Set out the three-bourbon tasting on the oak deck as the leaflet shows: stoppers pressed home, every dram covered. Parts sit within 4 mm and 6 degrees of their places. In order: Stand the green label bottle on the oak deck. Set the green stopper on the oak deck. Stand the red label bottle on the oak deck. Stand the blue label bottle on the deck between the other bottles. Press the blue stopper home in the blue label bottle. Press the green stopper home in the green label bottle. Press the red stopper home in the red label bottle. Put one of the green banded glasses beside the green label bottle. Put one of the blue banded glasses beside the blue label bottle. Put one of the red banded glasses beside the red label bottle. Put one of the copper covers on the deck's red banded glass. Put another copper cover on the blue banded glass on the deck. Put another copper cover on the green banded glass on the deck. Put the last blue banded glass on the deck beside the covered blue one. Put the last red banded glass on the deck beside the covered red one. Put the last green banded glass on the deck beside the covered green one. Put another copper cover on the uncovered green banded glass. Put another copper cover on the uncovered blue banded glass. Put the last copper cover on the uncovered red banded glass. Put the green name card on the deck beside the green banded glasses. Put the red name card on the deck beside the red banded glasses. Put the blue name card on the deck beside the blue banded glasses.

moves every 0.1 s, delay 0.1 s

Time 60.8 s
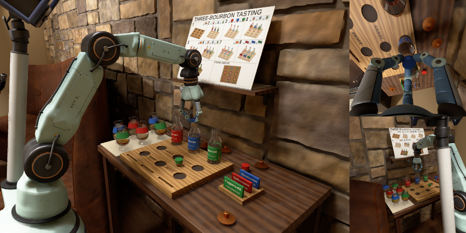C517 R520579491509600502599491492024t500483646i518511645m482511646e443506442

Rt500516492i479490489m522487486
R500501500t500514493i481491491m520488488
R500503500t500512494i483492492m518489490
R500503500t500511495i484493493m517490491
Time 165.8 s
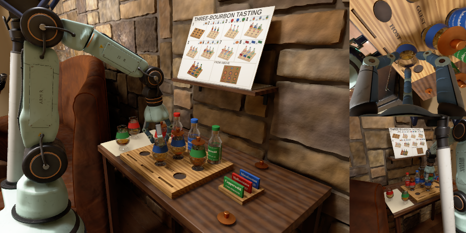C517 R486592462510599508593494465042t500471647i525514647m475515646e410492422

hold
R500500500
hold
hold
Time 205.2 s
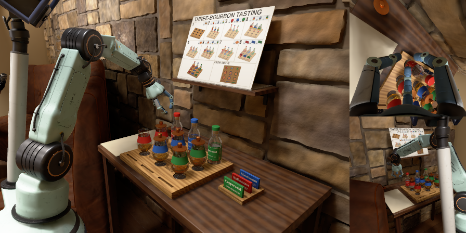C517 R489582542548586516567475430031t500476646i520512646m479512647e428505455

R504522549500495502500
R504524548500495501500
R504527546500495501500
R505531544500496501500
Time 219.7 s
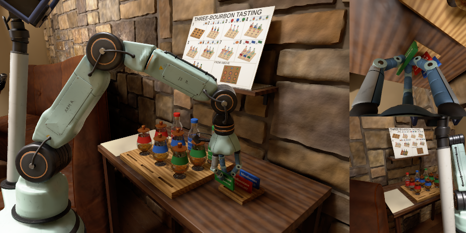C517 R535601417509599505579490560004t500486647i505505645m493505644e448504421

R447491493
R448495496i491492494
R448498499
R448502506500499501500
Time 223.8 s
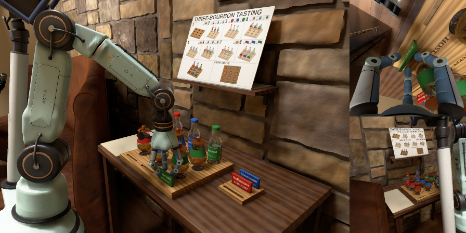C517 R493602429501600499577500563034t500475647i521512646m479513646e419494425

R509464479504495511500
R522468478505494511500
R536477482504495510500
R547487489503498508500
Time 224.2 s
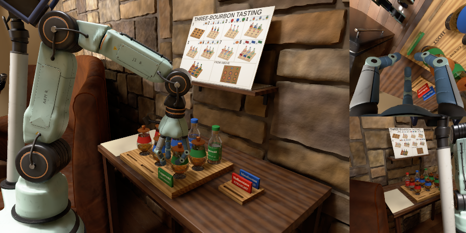C517 R501588420486599505572507569034t500475647i521512646m479513646e429496424

R553496496502501504500
R553504501501503499500
R552508504500505494500
R551512506499506491500
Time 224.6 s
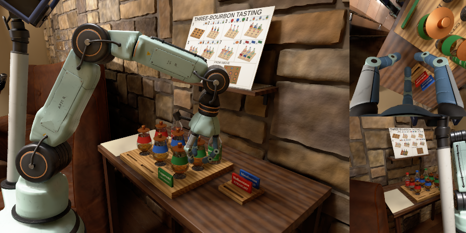C517 R524588420485599507574506567034t500475647i521512646m479513646e449505421

R551515507498506490500
R550518508498506489500
R548521509499505489500
R545523509499504490500
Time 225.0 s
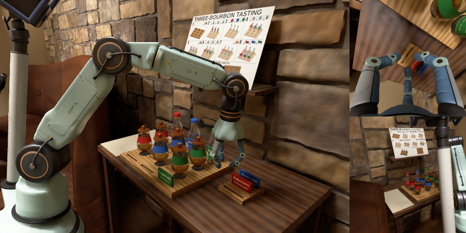C517 R546596423500600506580497560034t500475647i521512646m479513646e461513422

R536521508499502493500
R523517506500501495500
R511511503
R504505501
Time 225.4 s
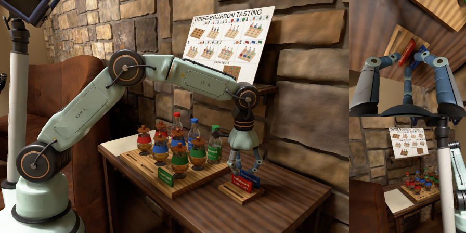C517 R557603425507600505581492558034t500475647i521512646m479513646e468520422

hold
hold
hold
R501505500t500506500i496498500m503498500
R501510500500500499500
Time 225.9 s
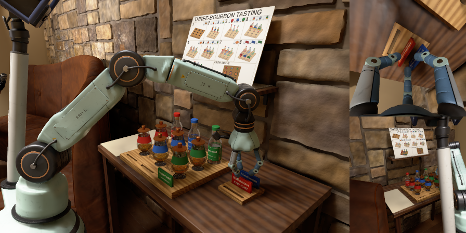C517 R557604425507600505581491558032t500476647i521512646m479512646e469520422

R501514501t500506500i496498500m503498500
R500516501t500506500i496498500m504498500
R500514500t500505500i496498500m504498500
R500509500t500506500i496498500m504498500
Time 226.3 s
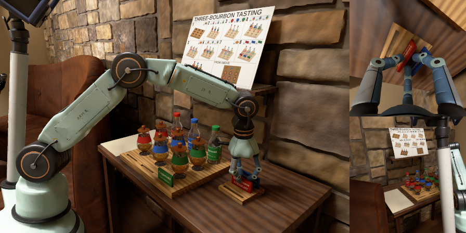C517 R557610425508600505581491558020t500484647i516509647m483510646e470521422

R500504500t500506500i496497500m504498500
Rt500506500i496497500m504498500
Rt500500499i496497500m504497500
Ri495496500m504497500
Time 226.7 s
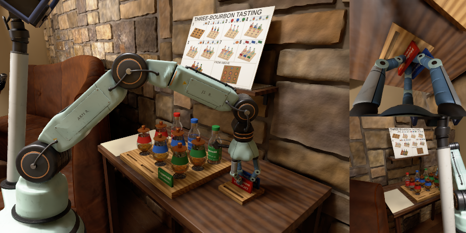C517 R557611425508600505581490558013t500487648i513508647m487509647e470522422

Ri494496499m505496500
Ri494496499m505496499
Ri496497499m505496500
Ri499499499m505496499
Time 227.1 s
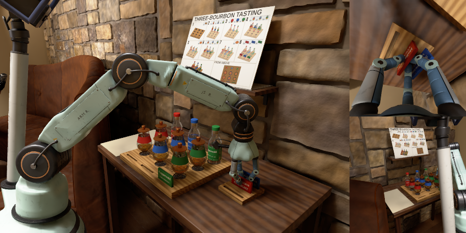C517 R557611425508600505581490558008t500484647i508506647m491506647e470522422

Rt500501499m505496499
Rt500505498i495496497m504497497
Rt500509496i490493494m508495494
Rt500512495i486491492m511493492
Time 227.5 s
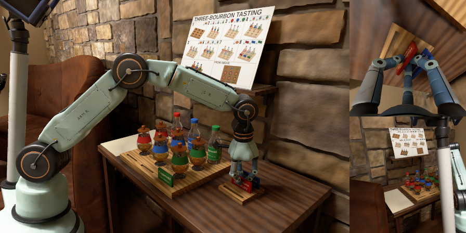C517 R557611425508600505581490558005t500485647i507505646m494505647e470522422

Rm512492492
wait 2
R500492500
R500482501
R497468505
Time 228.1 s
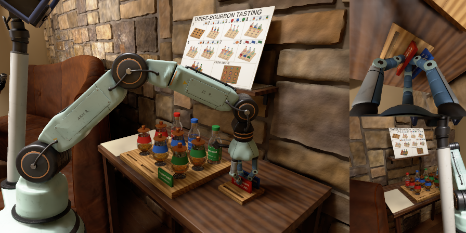C517 R557609425508600505581490558004t500485647i506504646m494504646e469521422

R493458509500501500500m511493492
R487454515500502500500
R481454521500502501500
R475458524500502501500
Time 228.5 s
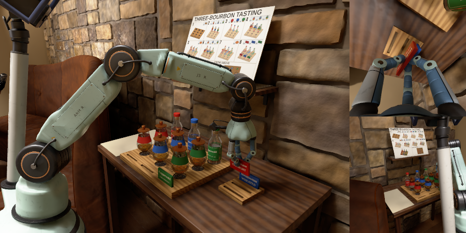C517 R553590430509599505582490557003t500485647i506504646m494504646e461513425

R470462525
R465467524500501500500
R461470525
R458475525
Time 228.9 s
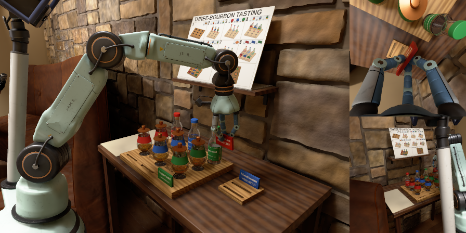C517 R539574441509599505583490555003t500485647i505504646m494504646e446504428

R456479523
R453483522
R451486521500499501500
R450491519500498502500
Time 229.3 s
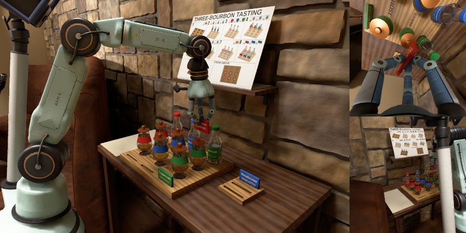C517 R519566452509599505583490555003t500485647i505504646m494504646e427496427

R450495518500498502500
R448499518500498501500
R448502517500498501500
R448506516500497501500
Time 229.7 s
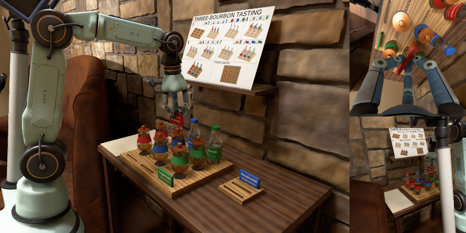C517 R496564460509600504581490558003t500485647i505504646m494504646e410492422

R449510516
R450515516501498501500
R451521516501497501500
R456527515
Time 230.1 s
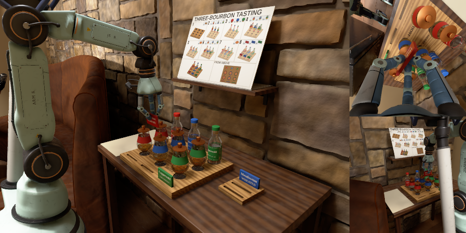C517 R474569467509599505579490560003t500485647i505504646m494504646e400491412

R461533515500498501500
R468540515
R474546513501499501500
R483548510501499501500
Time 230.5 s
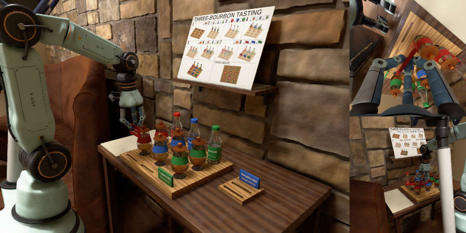C517 R458585473508600505578490562003t500485647i505504646m494504646e402492408

R491547507
R496537504
R499522501
R500510500
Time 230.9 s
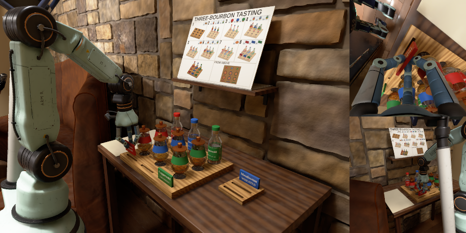C517 R454603476508600505577491563003t500485647i505504646m494504646e408492415

hold
R500500500
hold
hold
R501502501503499499500
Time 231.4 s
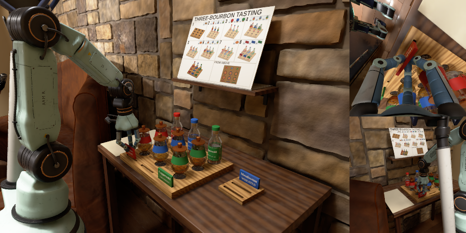C517 R454604476507600506577491563003t500485647i505504646m494504646e409492415

R501504501505498497500
R501505500504499497500
R500505500
R499503500
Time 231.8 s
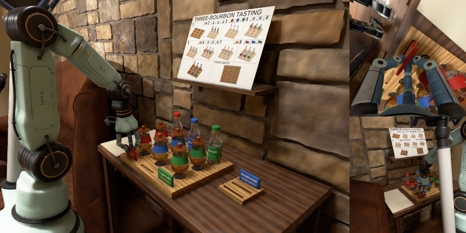C517 R455606476511599511576485563003t500485647i505504646m494504646e408492414

R498502499
R499502499499500502500
R501503501497500504500
R503504502496500505500
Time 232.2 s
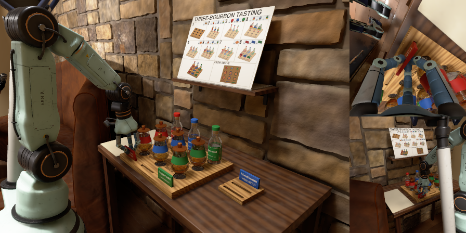C517 R454607476509599510576487563003t500485647i505504646m494504646e409492416

R503504503496500505500
R502503502497500504500
hold
hold
